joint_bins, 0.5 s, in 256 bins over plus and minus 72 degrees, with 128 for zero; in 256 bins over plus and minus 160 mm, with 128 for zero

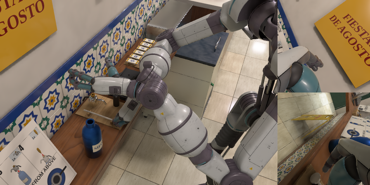R joints 49 34 -63 115 21 -79 -6, 620 -53 63, 41 -45 -79, 51 83 -21, 21, tips 22 29 153, 22 86 155, 9 54 92. L joints 34 18 -19 119 23 -47 99, 721 14 414, 43 -90 -1, -90 -43 2, 119, tips 21 13 152, 30 -130 154, 6 -130 154. Torso joints 569. Base. Camera 700 829 1021, -14 -73 -67, -99 16 3

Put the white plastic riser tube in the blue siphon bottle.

126 129 127 124 127 133 127 47 128 127 128 128 128 128 128 128 128 128 128 128 128 128 128 128 255 128 128 128 128 128 128 128 128 128 128 128 128 128
